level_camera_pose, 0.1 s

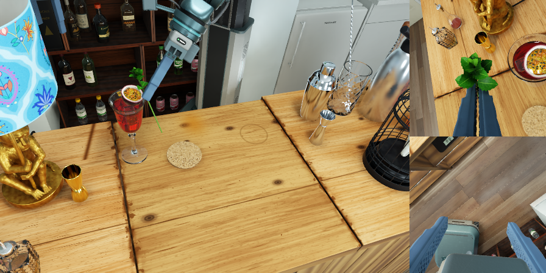R -416 464 875, 0 100 0, -89 0 46, 80. L -87 414 519, -48 79 -38, -10 38 92, 3. Camera 1688, 5 72 70, 100 -7 0
R396616469500600500411500546080 L478604380452579462490538592003

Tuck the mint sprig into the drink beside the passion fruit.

L475601382446575461477532592006
